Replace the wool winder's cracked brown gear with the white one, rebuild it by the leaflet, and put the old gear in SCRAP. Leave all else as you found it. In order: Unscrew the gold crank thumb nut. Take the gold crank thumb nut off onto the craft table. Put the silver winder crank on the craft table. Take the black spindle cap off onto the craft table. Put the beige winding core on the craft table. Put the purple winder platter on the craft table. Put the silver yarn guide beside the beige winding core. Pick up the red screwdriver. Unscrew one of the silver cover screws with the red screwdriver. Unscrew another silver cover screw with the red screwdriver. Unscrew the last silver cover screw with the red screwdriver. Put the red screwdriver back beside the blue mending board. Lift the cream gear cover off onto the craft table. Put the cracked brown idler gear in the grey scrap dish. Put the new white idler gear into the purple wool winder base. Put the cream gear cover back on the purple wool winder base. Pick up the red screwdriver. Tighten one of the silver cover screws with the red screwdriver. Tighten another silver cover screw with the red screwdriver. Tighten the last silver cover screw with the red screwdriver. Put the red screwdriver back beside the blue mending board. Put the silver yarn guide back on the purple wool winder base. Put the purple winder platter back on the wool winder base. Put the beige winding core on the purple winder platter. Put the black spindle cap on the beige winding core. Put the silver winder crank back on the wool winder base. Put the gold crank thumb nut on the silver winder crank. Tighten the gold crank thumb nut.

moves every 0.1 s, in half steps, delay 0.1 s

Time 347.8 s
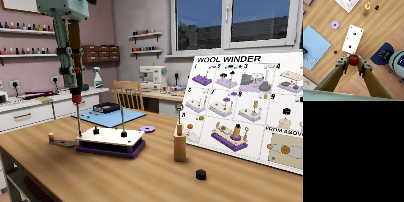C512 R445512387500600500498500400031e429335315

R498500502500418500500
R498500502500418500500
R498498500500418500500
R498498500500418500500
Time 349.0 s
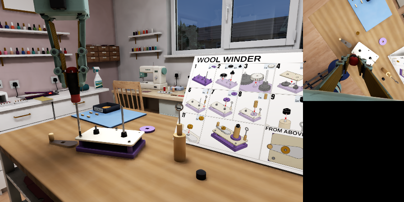C512 R444512388500600500597500524031e428335316

R498498498500418500500
R500500498498418500500
R500500498500418500500
R500500498500418500500
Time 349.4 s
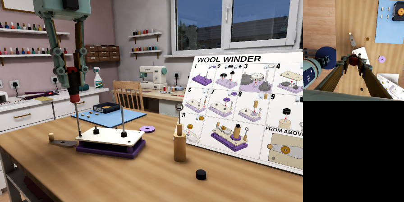C512 R443512387500600500566500575031e428335315

R500500498500418500500
R500500498500424500500
R500504498500452500500
R500506500500488500500
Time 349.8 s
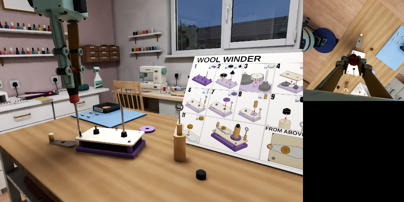C512 R443512387500600500512500599031e428335315

R500506500500532500500
R500504502498564500500
R500504500500580500500
R500504502500584500500
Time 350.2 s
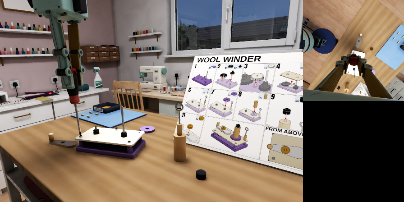C512 R443512387500600500528500596031e428335316

R500504500500586500500
R500504502500584500500
R502504502500584500500
R502504502500584500500
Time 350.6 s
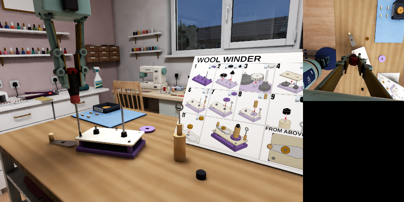C512 R443512388500600500578500563031e428335316

R502504502500584502500
R502504500500584500500
R502504500500584500500
R502504500500584500500
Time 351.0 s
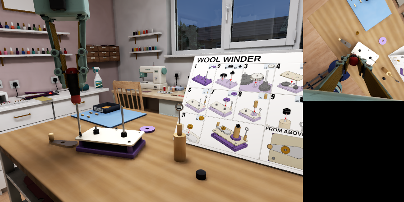C512 R444512388500600500600500507031e428335316

R502504500500584500500
R502504500500584500500
R502504500500584500500
R502504500500584500500
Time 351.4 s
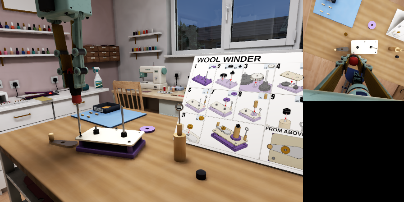C512 R444512388500600500586500448031e428335316

R502504498500584500500
R502504498500584500500
R502504498500584500500
R502504498500584500500
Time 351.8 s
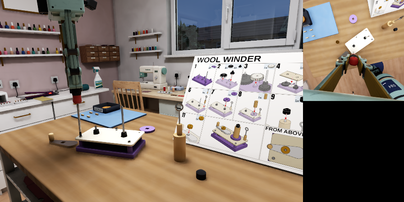C512 R444512387500600500540500408031e429335316

R500504498500584500500
R500504498500584500500
R500504498500584500500
R500504498500584502500
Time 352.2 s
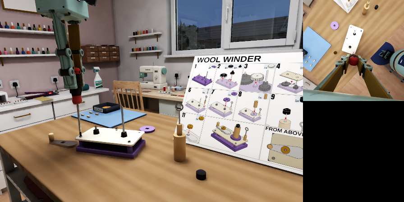C512 R444512387501600500481500402031e428335316

R500504498500584502500
R500504498500584500500
R500504498500584500500
R500504498500584500500
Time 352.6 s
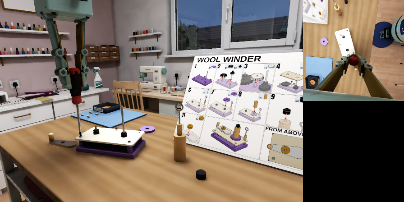C512 R444512387500600500428500431031e429335315

R500504498500584500500
R498504498500584500500
R498504498500574500500
R500504500500544500500
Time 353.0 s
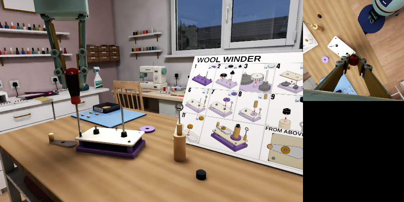C512 R444512386500600500401500485031e428335315

R500504500
hold
hold
R500500500
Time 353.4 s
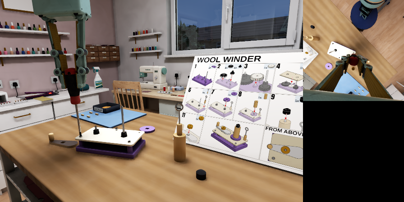C512 R444512386500600500400500504031e428335315

R500496500500496500500
R500496500500468500500
R502498500500436500500
R502500502500420500500
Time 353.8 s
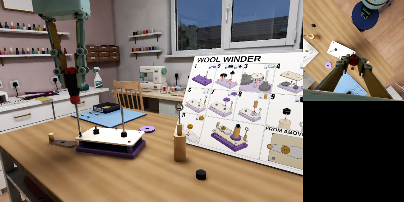C512 R444512386500600500400500494031e428335315

R502500502500418500500
R502498502500418500500
R502500502500418500500
R502500500500418500500
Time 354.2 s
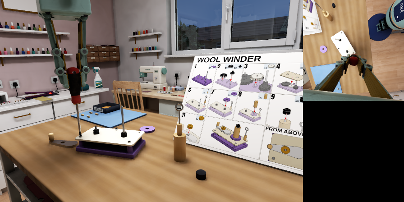C512 R444512387500600500421500439031e429335315

R500500502500418500500
R500498502500418500500
R500500502500418500500
R500500502500418500500
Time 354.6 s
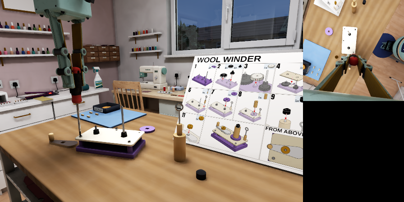C512 R445512387500600500470500404031e429335315

R500500502500418500500
R498500502500418500500
R498500502500418500500
R498498502500418500500
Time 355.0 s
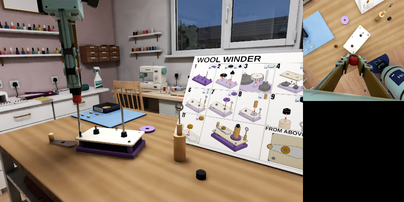C512 R445512387500600500530500405031e429335315

R498500500498418500500
R498500500500418500500
R498500500500418500500
R498498500500418500500
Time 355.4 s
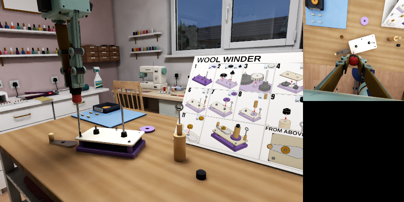C512 R444512388500600500580500439031e428335316

R498500502500418500500
R498500500500418500500
R498500500500418500500
R498500500500418500500
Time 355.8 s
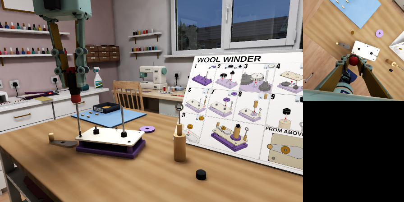C512 R444512388500600500600500496031e428335316

R498500498500418500500
R498500498500418500500
R500498498500418500500
R500498498500418500500
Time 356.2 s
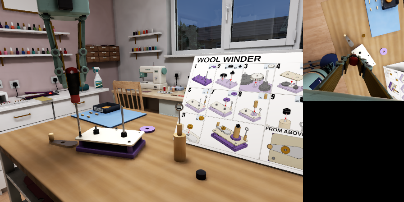C512 R443512388500600500584500554031e428335315

R500500498500418500500
R498500498500418500500
R500500498500418500500
R500500498500428500500
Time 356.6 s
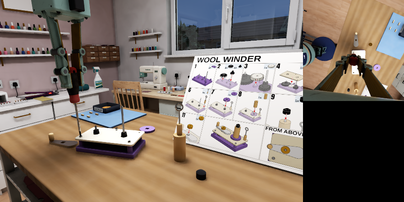C512 R443512387500600500538500593031e428335315

R500504498500458500500
R500508500500496500500
R500506500500540500500
R500504502498570500500
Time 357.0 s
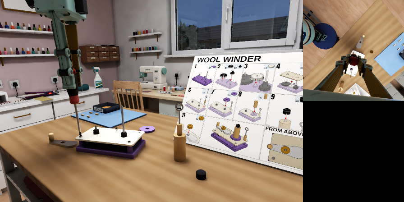C512 R443512387500600500507500600031e428335315

R500504502498582500500
R500504500500584500500
R500504500500584500500
R500504502500584500500
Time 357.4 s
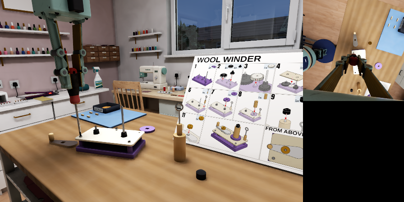C512 R443512387500600500558500582031e428335316

R502504502498584500500
R502504500500584502500
R502504500500584502500
R502504500500584500500
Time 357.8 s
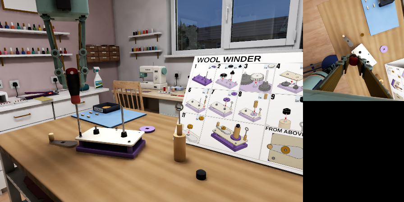C512 R444512388500600500594500534031e428335316

R500504500498584500500
R502504500500584500500
R502504500500584502500
R502504500500584500500
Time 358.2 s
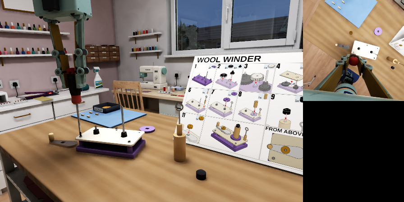C512 R444512388500600500596500474031e428335316

R502504500500584500500
R502504500500584500500
R502504498500584502500
R502504498500584500500
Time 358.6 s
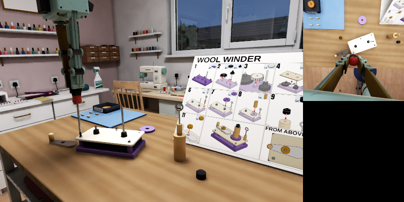C512 R444512388500600500564500423031e428335316

R502504498500586500500
R500504498500586500500
R502504498500584502500
R500504498500584500500
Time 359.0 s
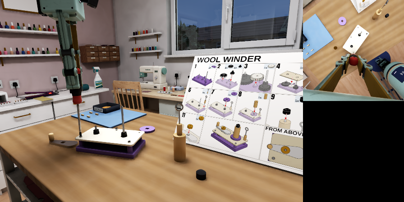C512 R445513387500600500508500400031e429335316

R500504498500584500500
R500504498500584500500
R500504498500584502500
R500504498500584502500
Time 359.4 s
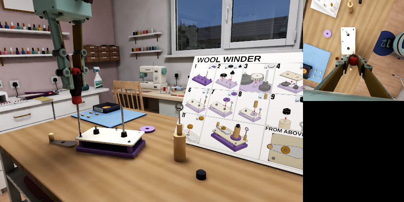C512 R444513387501600500449500414031e429335316

R498504498500584500500
R498504498500584500500
R498504498500584500500
R500504498500584502500
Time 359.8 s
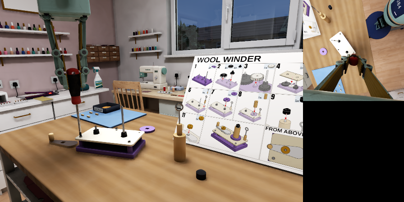C512 R444513387500600500409500459031e428335315

R500504498500570500500
R500504500500538500500
hold
R500504500
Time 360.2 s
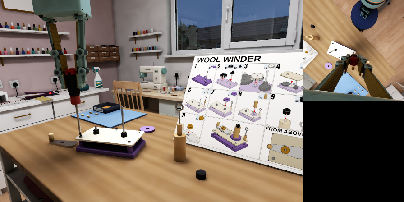C512 R444513386500600500400500504031e429335315

hold
R500502498
R500498500
R500496500500486500500
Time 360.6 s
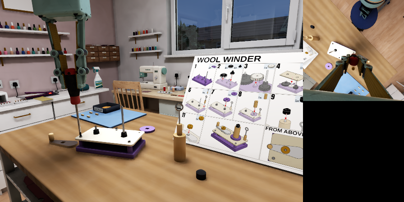C512 R444513386500600500400500504031e428335315

R502496500500454500500
R502498500500428500500
R502500502500420500500
R502500502500420500500
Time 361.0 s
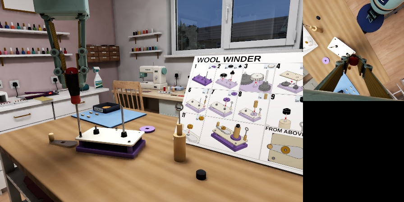C512 R444512386500600500403500474031e429335315

R502500502500420500500
R500500500500418500500
R500498502500418500500
R500498502500420500500
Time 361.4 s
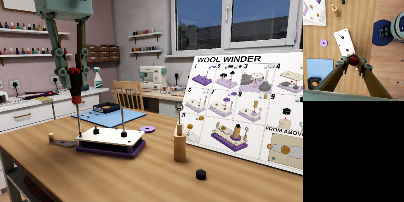C512 R444512387500600500435500424031e429335315

R500500502500420500500
R500502502500418500500
R500500502500418500500
R500498502500418500500
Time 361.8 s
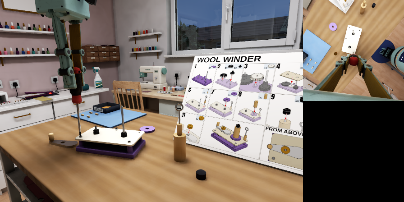C512 R444512387500600500490500401031e429335315

R500500502500416500500
R498500502500414500500
R498500502500416500500
R498498500500416500500
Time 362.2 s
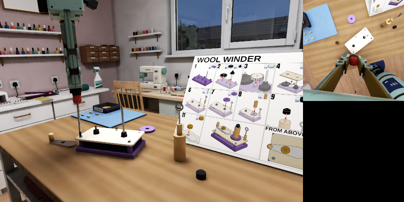C512 R444512388500600500550500413031e429335316

R498500500500416500500
R498500500500416500500
R498500502500416500500
R498500500500420500500
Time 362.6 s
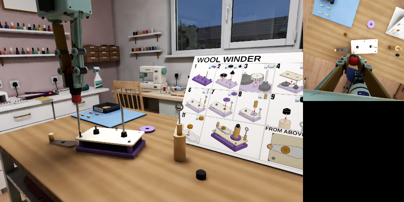C512 R444512388500600500591500459031e428335316

R498504500500450500500
R500506500500488500500
R500506500500532500500
R502504500500564500500
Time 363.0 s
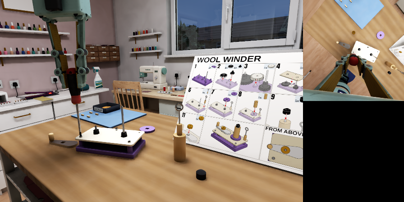C512 R444513388500600500600500494031e428335316

R502504500500580500500
R502504500500584502500
R502504498500584500500
R502504498500584500500
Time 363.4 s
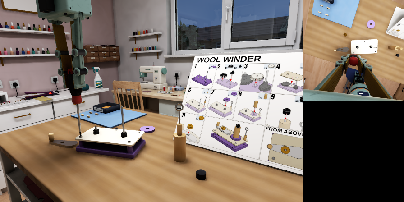C512 R444513388500600500583500445031e429335316

R502504498500584500500
R502504498500584502500
R502504498500584500500
R500504498498584500500
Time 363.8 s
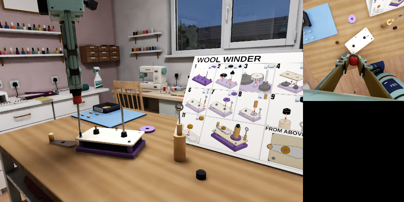C512 R445513387500600500537500407031e429335316

R500504498500582500500
R500504498500558500500
hold
hold
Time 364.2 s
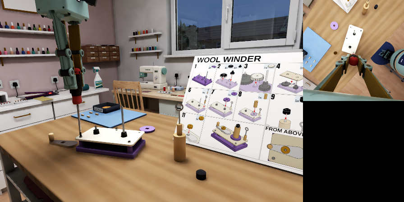C512 R445513387500600500484500401031e429335316

R500504498500502502500
hold
hold
R500504498500530500500
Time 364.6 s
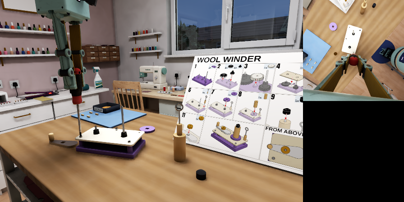C512 R445513387500600500482500402031e429335316

R500504498500556500500
R500504498500568500500
R500504498498564500500
R500504498500542500500
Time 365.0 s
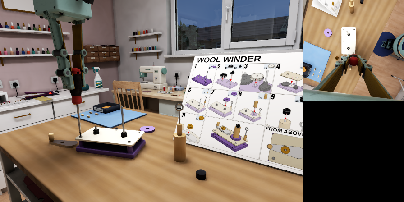C512 R444513387500600500453500412031e429335316

hold
hold
hold
R500504498500530500500
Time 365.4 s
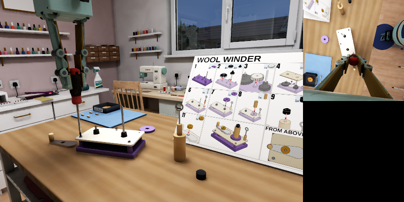C512 R444513387500600500439500421031e429335316

R500504498500556500500
R500504498500568500500
R500504498500566500500
R500504498500544500500
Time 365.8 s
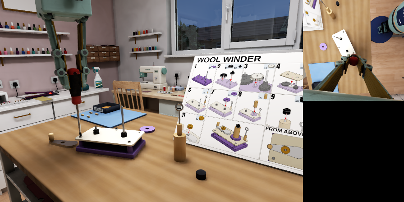C512 R444513387500600500418500443031e429335316

hold
hold
hold
R500500500
R500498500500500500500
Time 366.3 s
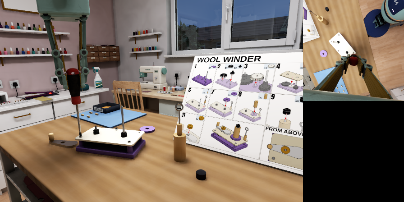C512 R444513387500600500409500458031e429335316

R500496500500470500500
R502496500500438500500
R502498502500420500500
R502500502500416500500
